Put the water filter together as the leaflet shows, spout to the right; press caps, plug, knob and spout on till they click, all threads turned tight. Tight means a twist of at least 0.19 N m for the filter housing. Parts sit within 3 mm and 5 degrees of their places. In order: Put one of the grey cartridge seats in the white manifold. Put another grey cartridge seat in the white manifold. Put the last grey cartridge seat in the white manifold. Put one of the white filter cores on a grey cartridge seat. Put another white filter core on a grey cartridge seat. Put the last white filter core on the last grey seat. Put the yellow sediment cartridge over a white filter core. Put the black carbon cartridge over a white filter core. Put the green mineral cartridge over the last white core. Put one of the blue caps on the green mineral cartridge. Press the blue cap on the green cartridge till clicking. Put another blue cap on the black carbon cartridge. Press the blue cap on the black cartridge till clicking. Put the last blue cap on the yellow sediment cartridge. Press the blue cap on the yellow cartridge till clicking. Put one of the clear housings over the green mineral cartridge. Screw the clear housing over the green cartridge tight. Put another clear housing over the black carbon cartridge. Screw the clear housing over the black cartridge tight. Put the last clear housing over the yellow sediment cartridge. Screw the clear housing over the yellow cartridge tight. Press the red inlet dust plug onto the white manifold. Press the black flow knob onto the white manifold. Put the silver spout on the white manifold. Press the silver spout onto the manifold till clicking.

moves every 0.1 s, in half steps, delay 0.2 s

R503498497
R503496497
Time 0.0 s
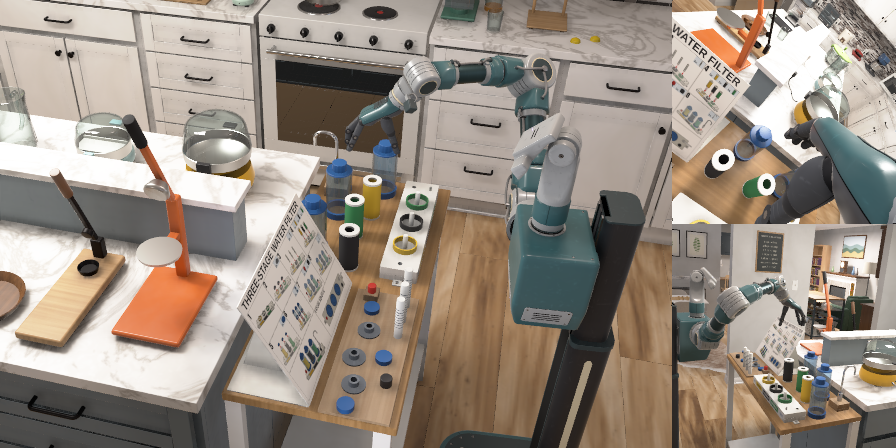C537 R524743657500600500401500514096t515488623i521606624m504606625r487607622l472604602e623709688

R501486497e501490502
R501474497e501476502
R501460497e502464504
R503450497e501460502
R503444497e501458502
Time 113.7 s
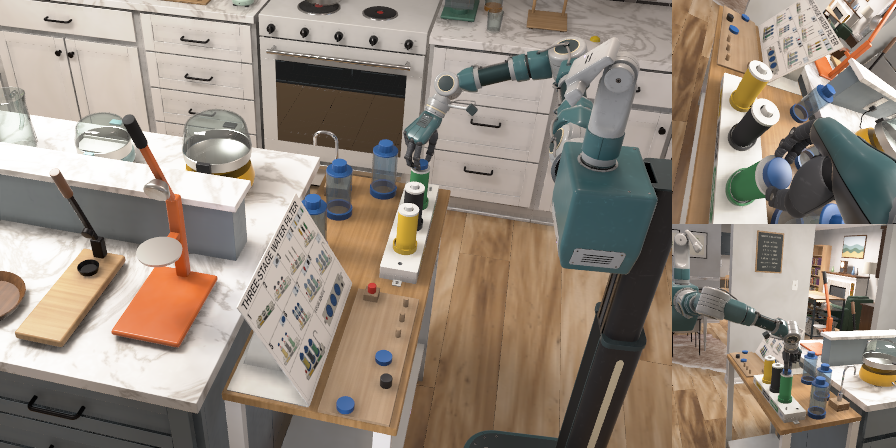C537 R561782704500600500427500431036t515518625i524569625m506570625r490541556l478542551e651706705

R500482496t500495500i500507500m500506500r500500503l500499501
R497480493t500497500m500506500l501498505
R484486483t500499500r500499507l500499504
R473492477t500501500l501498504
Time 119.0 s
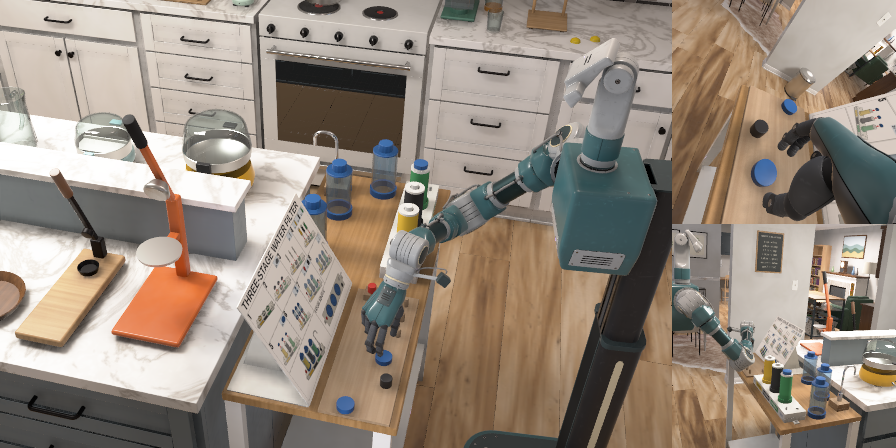C537 R530815559500600501443501418056t515511625i524582625m506583625r490540566l479539559e587785647

hold
hold
hold
R500512500t500505500i500495500m500495500
R500524500
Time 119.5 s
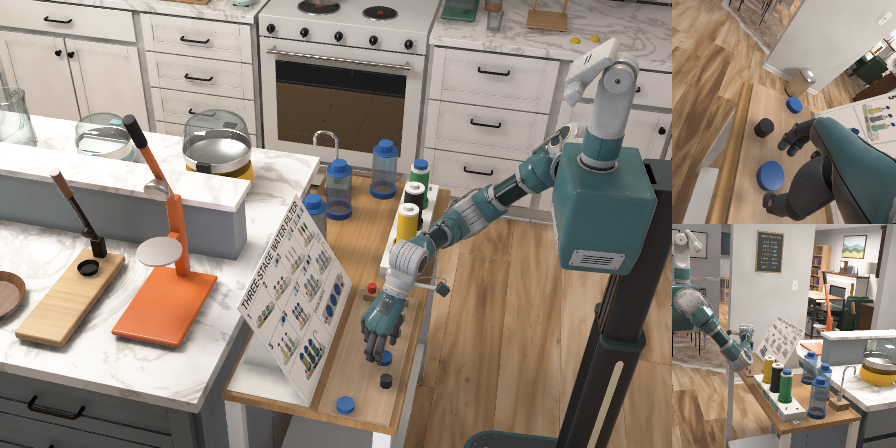C537 R530818558500600500442500418056t515511625i524582625m506583625r490540566l479539559e588787645

R502528499t500505500i500495500m500495500
R501520497t500504500i500495500m500495500
R501512497t500504500i500495500m500495500
Rt500504500i500495500m500495500
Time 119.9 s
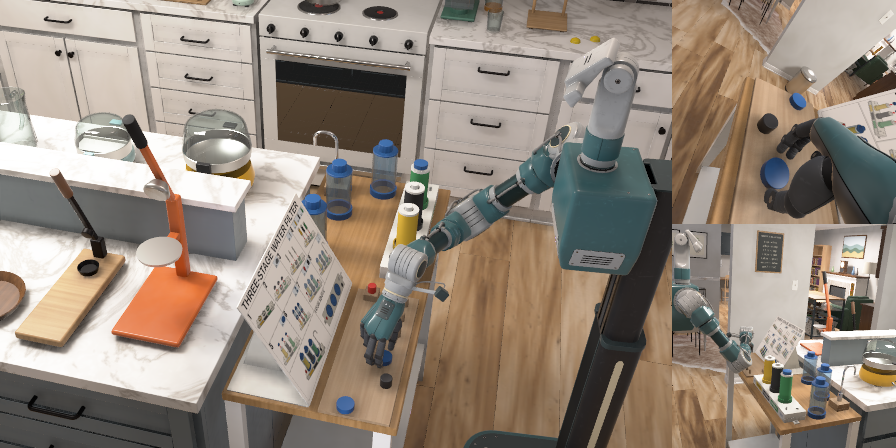C537 R530822559500600500442500418046t515516625i524577625m506577625r490540566l479539559e589788645

Rt500505500i500495500m500495500
R504500498t500505500i500495500m500495500
Rt500500499i500499500m500495500
Rt500505498i499498499m500498499
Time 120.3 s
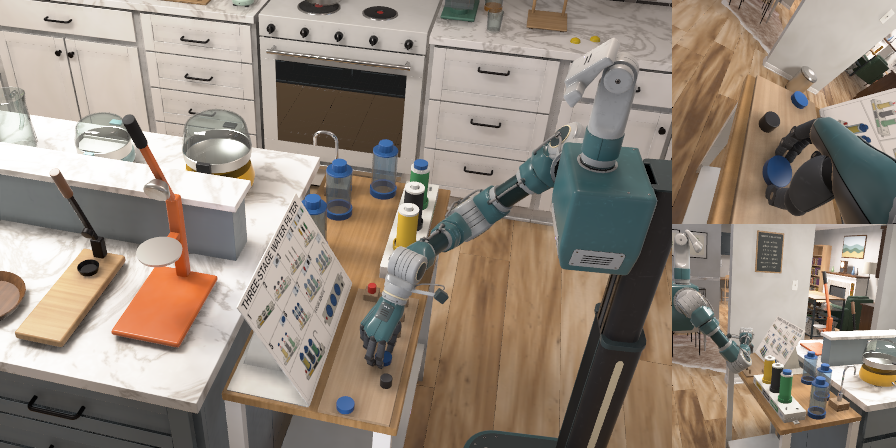C537 R530823559500600500442500418036t515520625i524571626m506571626r490540566l479539559e589788645

Rt501513497i499495499m500496498r500500497l500501498
Rt501520496i499492498m500494497l501500497
Rm500493497r500500497l501501497
Ri499491498m500492497r500500497l501501498
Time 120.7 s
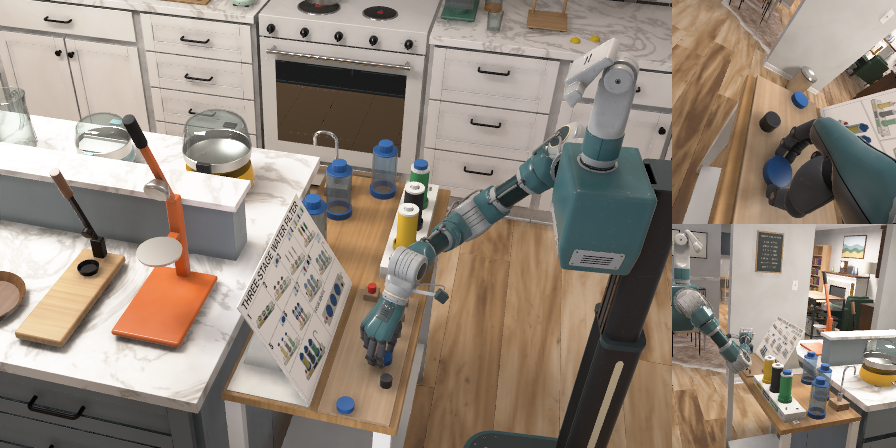C537 R530824559500600500442500418034t516522624i524570625m506570625r490541565l478539558e590788645

R501496497r500500497l501500498
R501486497r500500497l500500498
R502472504m500492498r500500497l500500498
R506454524
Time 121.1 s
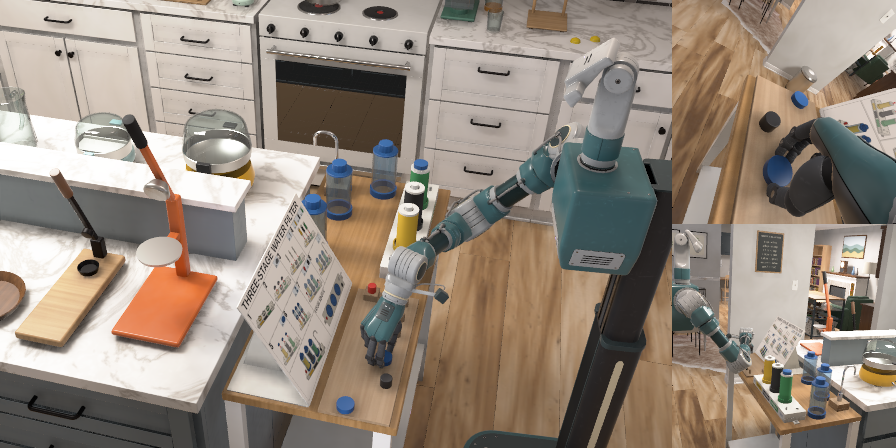C537 R530823559500600500442500418033t515522624i524570625m506570625r490540561l479540555e589788645

R511440550r500501497l500501498
R517432573
R521434589
R522436595r500501499l500501499
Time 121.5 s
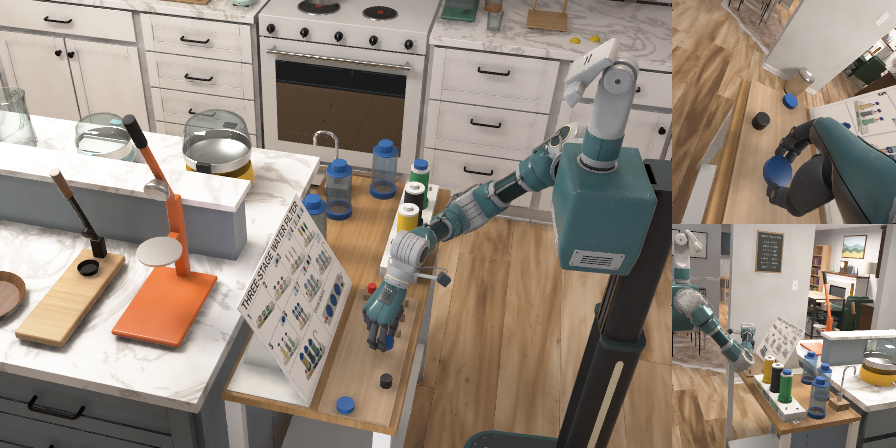C537 R531814565499600500442500418033t515522624i524570625m506570625r490541558l479541553e589786650

R521436598
R520434596
R522434595r499501499
R522434595
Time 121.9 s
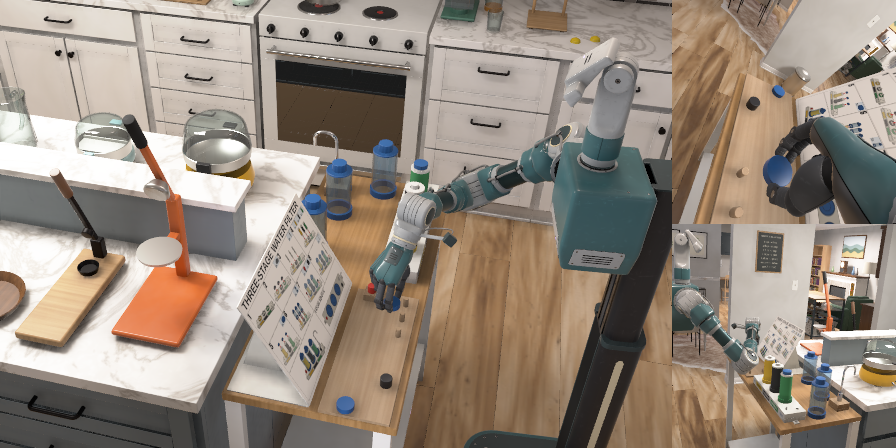C537 R535801585499600500442499418033t515522624i524570625m506570625r490542557l478542551e593780665

R522436595
R521438598
R522442600
R521450604
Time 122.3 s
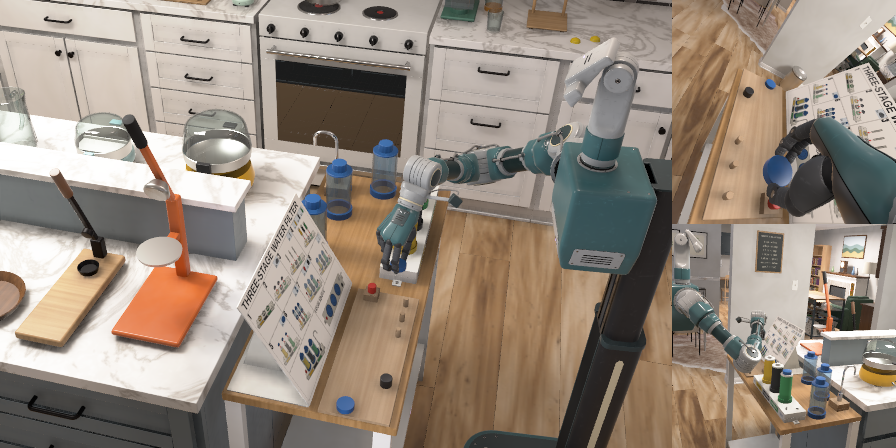C537 R540787604499600500442499418033t515522624i524570625m506570625r490543556l478542551e600771681

R524460605
R524470610
R525478611
R525484613
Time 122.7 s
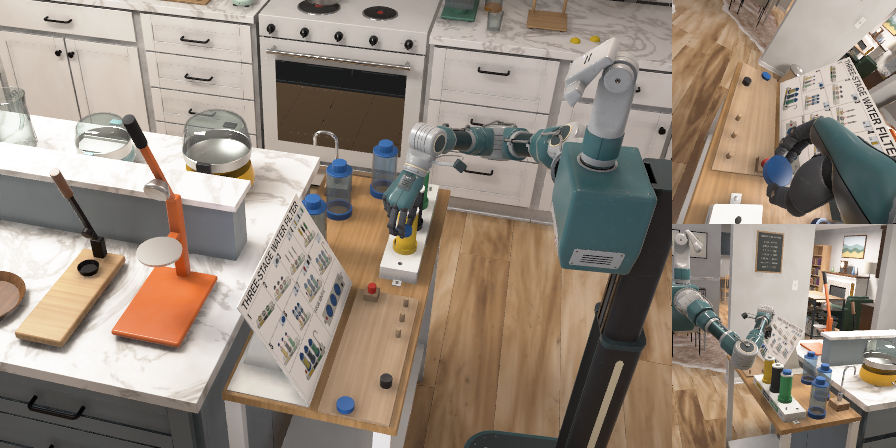C537 R544778626499600500442499418033t515522624i524570625m506570625r490543556l478542551e612760694

R525488613
R525490613
R525492613
R525492613
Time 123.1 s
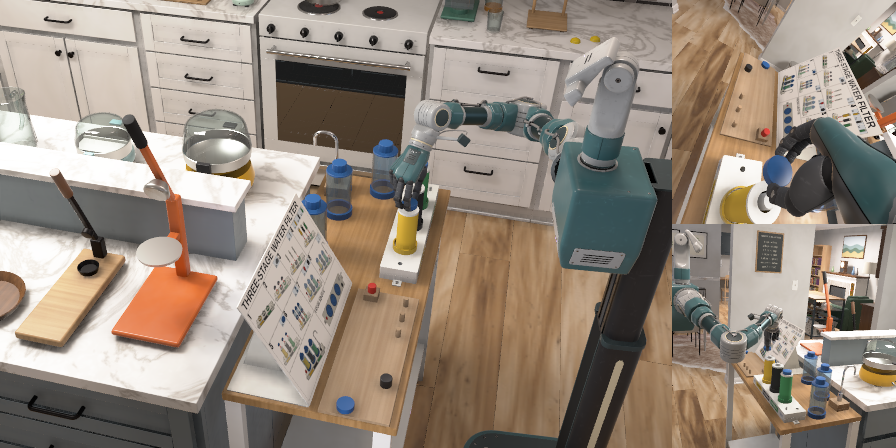C537 R549775649499600500442499418033t515522624i524570625m506570625r490543556l478542551e630747704

R524492610
R520502596
R515514574
R509526542502500499500
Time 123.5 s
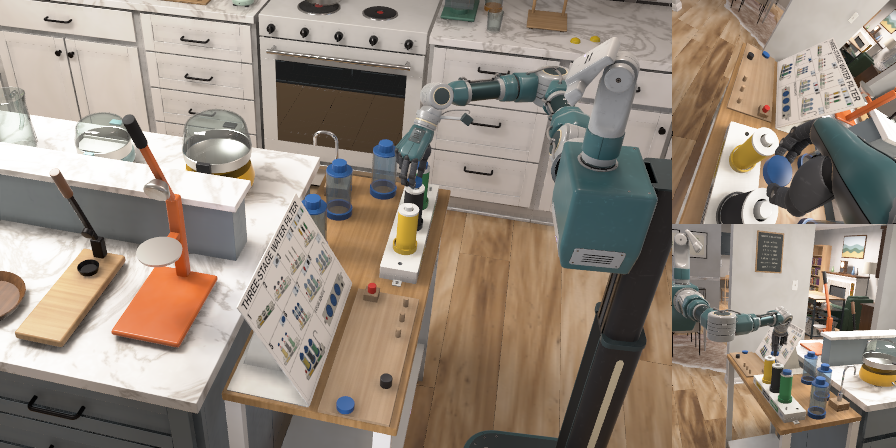C537 R554773672499600500442499418033t515522624i524570625m506570625r490543556l478542551e644725708

R505528515
R504520498
hold
hold
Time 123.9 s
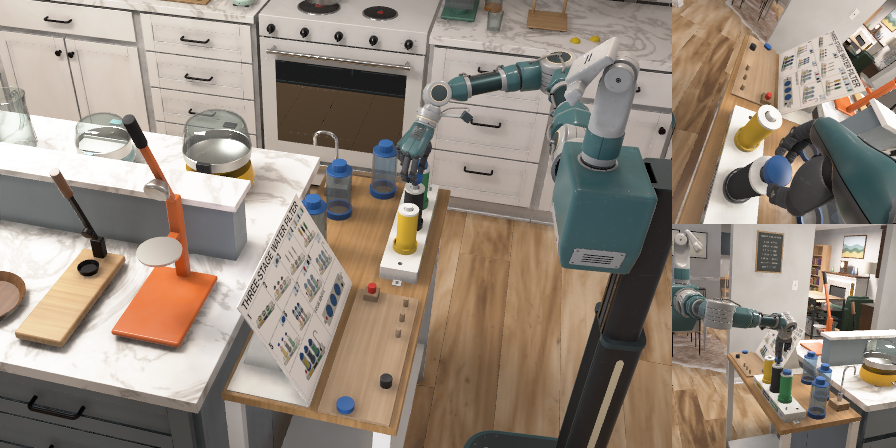C537 R555778680500600500443500418033t515522624i524570625m506570625r490543556l478542551e646715707

hold
hold
R501500497
R498504496
R498506496
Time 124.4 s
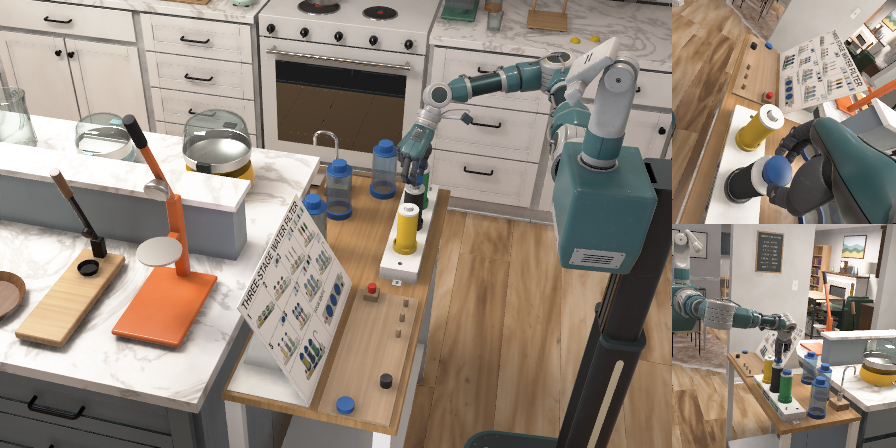C537 R555778679500600500443500418033t515522624i524570625m506570625r490543556l478542551e646715707

R500506496
R503506497
R503506497
R501506497
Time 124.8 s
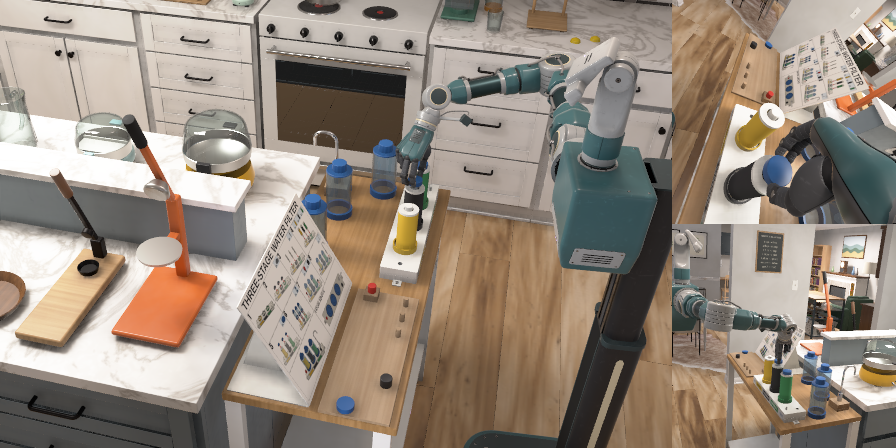C537 R555780679500600500442500418033t515522624i524570625m506570625r490543556l478542551e646717708

R501506497
R501506497
R501504497
R501502497
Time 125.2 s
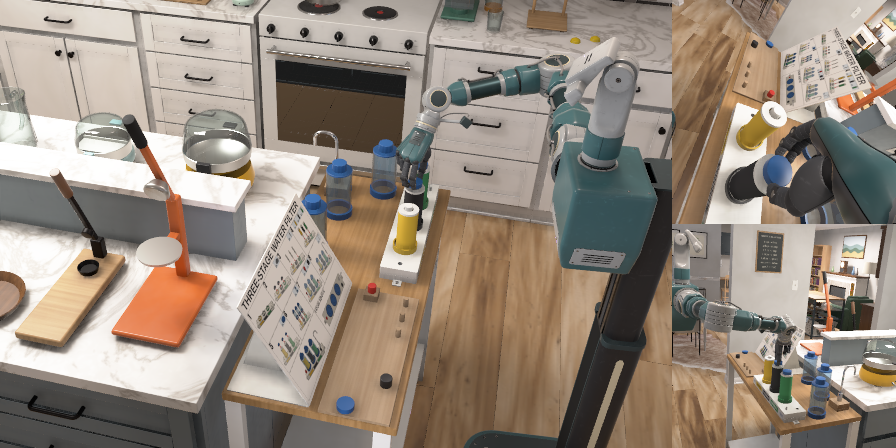C537 R555781679500600500443500418033t515522624i524570625m506570625r490543556l478542551e646717708

hold
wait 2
Rt501508499i499495499m500496499
Rt500501500i500499500m500499500
Rt500499500i500501500m500501500
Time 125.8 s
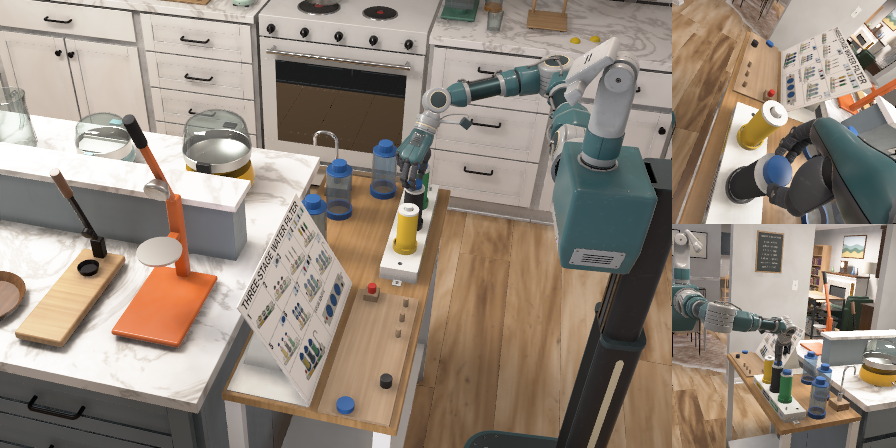C537 R555782679500600500443500418033t515522624i524570625m506570625r490543556l478542551e646718708

Rt500499500i500502500m500502500
R501492497t500499500i500503500m500503500
R501486497t500498500i500503500m500503500
R499480494t500495500i500505500m500505500r500499502l501498502
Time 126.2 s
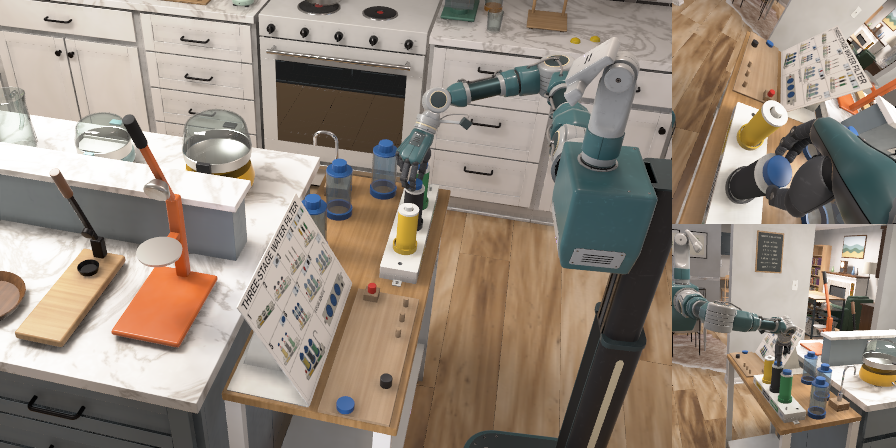C537 R555782679500600500443500418037t515520624i524572625m506572625r490543556l478542551e646718708

R495480489t500496500r500498506l500499503
R486486478l501498506
R477494468
R477500467r500500502l500500503
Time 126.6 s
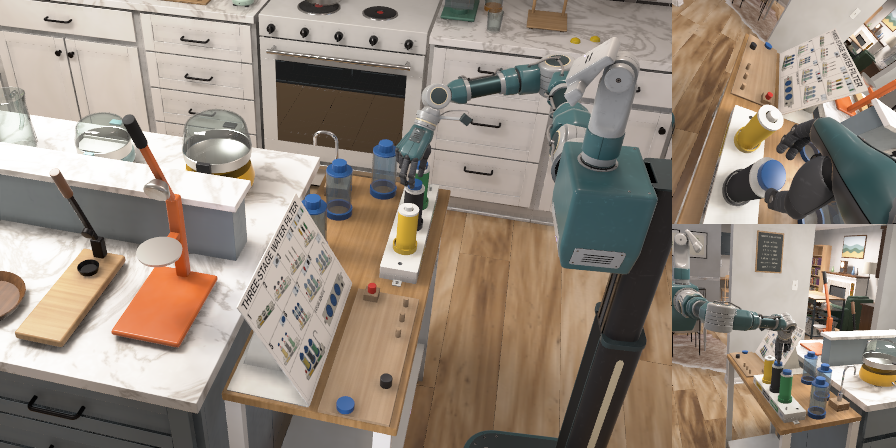C537 R554778678500600500443500418046t515516624i524577625m506577625r490541560l478540554e646718708

R479502472i499500500r500500502l500500502
R489506481l500500502
R498512490r500500502
R503514497r500500502
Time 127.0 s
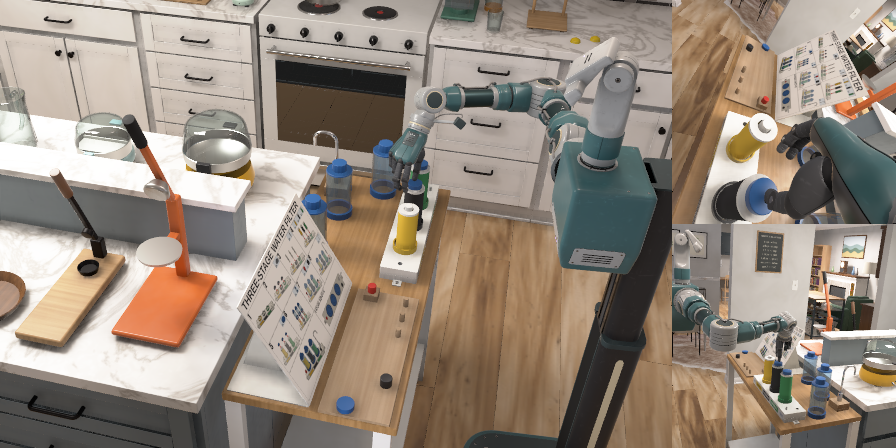C537 R550779673500600500443500418047t515516624i524578625m506578625r490541564l478540558e642734707

R504518498
R501522497
R499524498
hold
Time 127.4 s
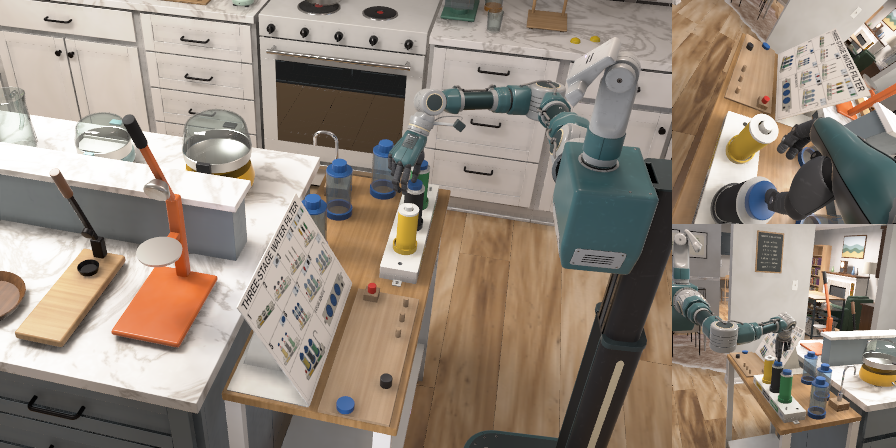C537 R550780672500600501442501418047t515516624i523578625m506578625r490541566l478539559e641736707

R502518499
R501508497
R501498497
hold
